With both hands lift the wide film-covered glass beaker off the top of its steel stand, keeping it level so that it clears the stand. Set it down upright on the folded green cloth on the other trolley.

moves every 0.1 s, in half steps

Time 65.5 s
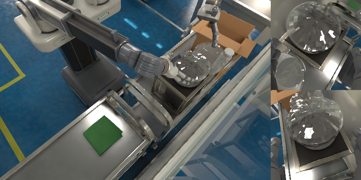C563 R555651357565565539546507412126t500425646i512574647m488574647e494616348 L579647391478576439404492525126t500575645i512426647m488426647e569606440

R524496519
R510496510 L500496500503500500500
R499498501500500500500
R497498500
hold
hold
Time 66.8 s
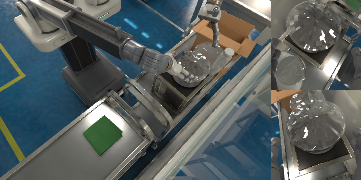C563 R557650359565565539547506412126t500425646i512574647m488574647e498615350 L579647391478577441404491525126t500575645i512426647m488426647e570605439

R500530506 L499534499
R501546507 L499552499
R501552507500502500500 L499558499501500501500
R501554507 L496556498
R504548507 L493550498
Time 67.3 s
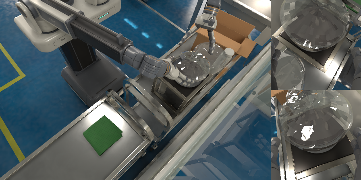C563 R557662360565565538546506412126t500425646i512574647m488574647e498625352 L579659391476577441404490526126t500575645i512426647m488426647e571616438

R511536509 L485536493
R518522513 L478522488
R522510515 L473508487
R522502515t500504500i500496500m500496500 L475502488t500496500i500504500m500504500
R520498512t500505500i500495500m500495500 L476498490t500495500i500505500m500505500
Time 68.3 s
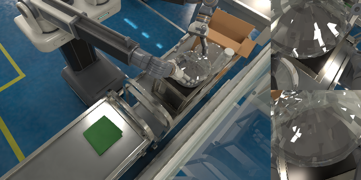C563 R564668364565565538546506411125t500428646i512574646m488569648e504630355 L572666387477577441403490524124t500567648i512420644m488433648e564621435

Rt500524505i500475506m500483504
Rt500525505m500482504
R503492506i500475506 L492492497
R503486506t500526505 L490488496
R504476507 L490480496
R504464507 L489472497i500512505
R504458507t500525504m500484503 L489464497
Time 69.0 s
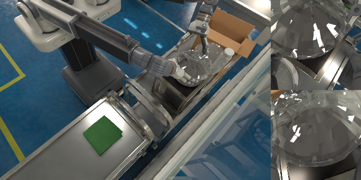C563 R565665364565566538546506411125t500428646i512574646m488568648e504627355 L572663387477577441403490524124t500567648i512419643m488433648e563618435

R504456507 L490460496
R503458506 L490464496
R503464506t500524505 L492470497
R503474506t500522504m500486503 L492478497
R504482507i500477506m500487503
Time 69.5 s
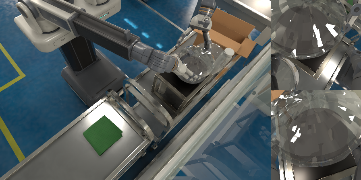C563 R565658364565566538546506411125t500428646i512574646m488568648e504621355 L572656387477577441403490524125t500567648i512418643m488433648e563613435

Rt500521505
R501490507t500520505i500477505m500488503
R501490507
Ri500478505
hold
R497490503 L486494491
R486490497500500500500 L476494487499508499500
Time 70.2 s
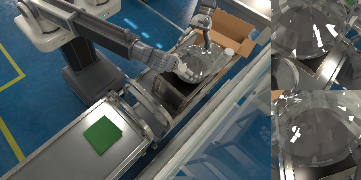C563 R564658364565566538546506411125t500428646i512573646m488568648e504621355 L572656387477577441403490523125t500567648i512418643m488433648e563612435

R471490489500502500500 L462496478499510499500
R458490485500504497500 L451496472500512500500
R445490478500506497500i500477506m500489503 L440496463499512501500
R433490470500508497500 L429496455497514500500
R420490463500508500500 L418496449499516499500
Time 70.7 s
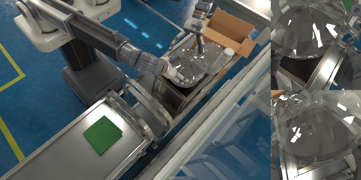C563 R553658358567566534541506409126t500428646i512574646m488569648e492621352 L562656380474577441405490528125t500567648i512418643m488433648e556613429

R409490454500510500500 L408496441500518500500
R404490451501510499500t500520504i500475506m500488503 L401496437500518500500
R399492450500510497500 L397496435497518500500
R398492451500510497500 L397494435497518500500
R398492451500512500500 L397494435500520500500
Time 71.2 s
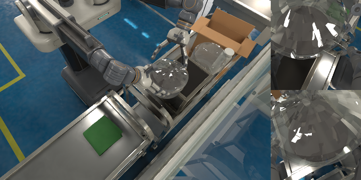C563 R529658344570566527532506405125t500429646i512574646m488569648e469621345 L539656365469577444408490538125t500567648i512418643m488433648e540613416

R398492451500512500500 L397496435500520500500
R399490450500512500500 L397496435499518501500
R399490450499510499500 L395496434497518500500
R399490450499510499500 L395494434497518500500
R398492448500510497500 L394494435499520501500
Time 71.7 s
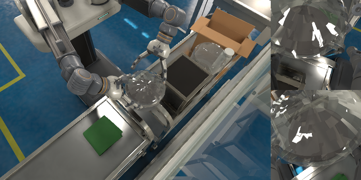C563 R503658329573566519521505402125t500429646i512574646m488569648e445621339 L516656349463577449413490548125t500567648i512418643m488433648e523613401

R399492450501510499500 L397496435499520501500
R399492450500510500500 L397496435499518499500
R399490450500512500500 L397496435499518499500
R399490450499512499500i500474506m500489502 L394494435499518501500
R401492448499510499500 L395496434499518501500
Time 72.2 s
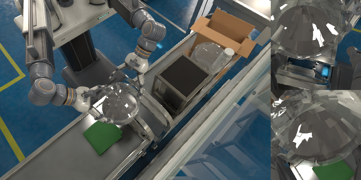C563 R477658315574566511509506401125t500429646i512574646m488569648e423621332 L492656333457577453419490558124t500567648i512419643m488433648e507612384

R402502450499510499500 L398506437499518501500
R408520453499510499500 L401524440497518500500
R422546461500508500500t500518504m500490503 L415550449497516500500
R444574473500506500500 L434576463499514501500
R469594485 L457598478499510501500
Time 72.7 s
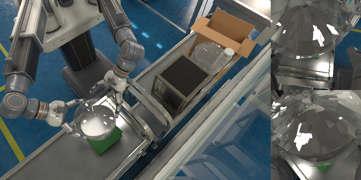C563 R456665303575566505501506400125t500429646i512574646m488569647e405629325 L473663320453577457424490565124t500567648i512419643m488433648e493621370

R489604497499500499500t500517504m500490503 L475606488
R500602503 L486604497
R504594507 L490596501
R504580507 L490584501
R504566507t500518504i500473506 L490570501
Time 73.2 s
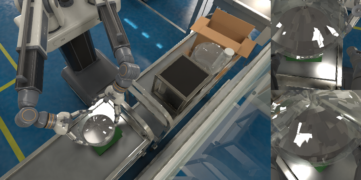C563 R453693301575566503499506400126t500429646i512574646m488569648e403651324 L470691318452577458425490566124t500567648i512419643m488433648e491642368

R506552506 L492556500
R506538506 L492540500
R506520506 L492526500
R506506506
hold
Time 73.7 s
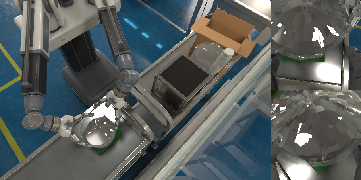C563 R453703301575566503499506400125t500429646i512574646m488569648e403659324 L470701318452577458425490566124t500567648i512420643m488433648e491651368

hold
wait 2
R507500507 L493504501
R507510507i500472506 L493514501
R508518506 L496522501
R508520506 L494524500
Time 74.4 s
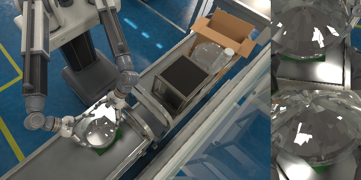C563 R453706301575566503499506400125t500429646i512574646m488569648e403661324 L470704318452577458425490566124t500567648i512420643m488433648e491653368

R508518506 L494522500
R507514507 L493518501
R506510506 L493514501
R503508506 L494510500
R503504506 L496508498
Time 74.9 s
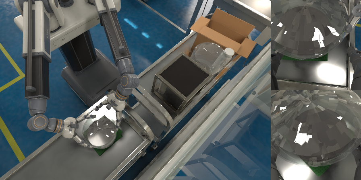C563 R453712302575566503499506400125t500429646i512574646m488569648e403666324 L471710318452577458425490566123t500567648i512420644m488433648e492658368

R503502506 L497508500
R503502506i500471506m500491502
hold
hold
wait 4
R500502506t500513504i500479506m500494502 L501500501
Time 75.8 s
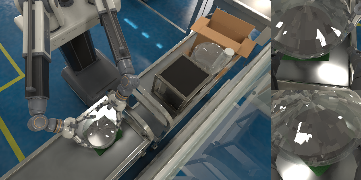C563 R453712302575566503499506400125t500429646i512574646m488569647e403666324 L471711318452577457426491567123t500567648i512421644m488433648e492659368

R498502504t500504501i500493502m500498500 L508500500t500502500i500509504m500498500
R497502506t500499500i500501500m500501500 L516498502t500505499i500506503m500496499
R496500504t500498500i500501500m500502500 L518496502t500507497i500502501m500494498
R490498504t500498500 L518492502t500506498
R483494502 L516488502m500497499
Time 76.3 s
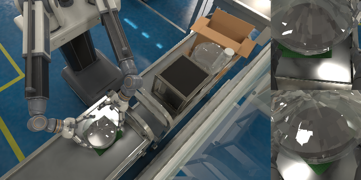C563 R452712302575566504500506400126t500427646i512576645m488571647e402667324 L474711318451577458427490568126t500574646i512427647m488427647e496659367

R479492501 L511486503
R477488499t500499500m500501500 L511486503
R476478501i500499501m500502500 L511484503
R476468501 L514476503
R476452501 L518458502
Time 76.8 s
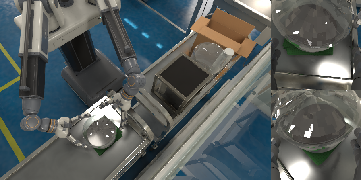C563 R447710302575566504500506400126t500425646i512575646m488573647e397664324 L477708318451577459427490568126t500575646i512426647m488426646e498656367

R475436499 L524440502
R472420499i500499500 L528422503
R470414498 L528412503501502499500
R472418499 L528416503
R475426499 L527426502
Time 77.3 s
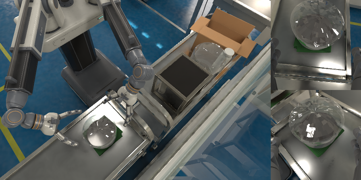C563 R439691301575566504500506400126t500425646i512574647m488574647e392649324 L484689318451577459428490568126t500575646i512426647m488426646e504640367

R480440500 L521440502
R487452501 L516452502
R493472501 L507472502
hold
hold
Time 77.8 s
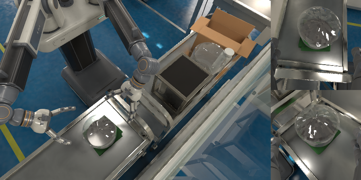C563 R436681301575566504500506400126t500425646i512574647m488574647e389641323 L488680318451577460428490568126t500575646i512426647m488426646e507632367

hold
hold
hold
L500498503
R501498504 L501498504
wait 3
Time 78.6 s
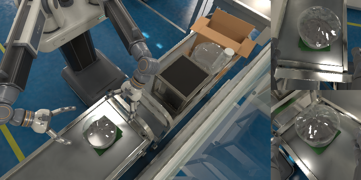C563 R436682301575566504500506400126t500425646i512574647m488574647e389641324 L488680319451577460428490568126t500575646i512426647m488426646e507633367

hold
hold
hold
hold
hold
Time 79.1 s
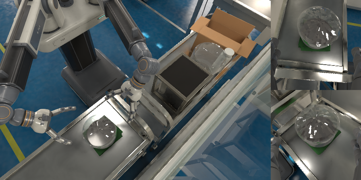C563 R436682301575566504500506400126t500425646i512574647m488574647e389641324 L488680319451577460428490568126t500575646i512426647m488426646e507633367

hold
hold
hold
hold
hold
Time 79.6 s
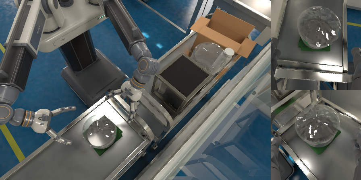C563 R436682301575566504500506400126t500425646i512574647m488574647e389641324 L488680319451577460428490568126t500575646i512426647m488426646e507633367

done
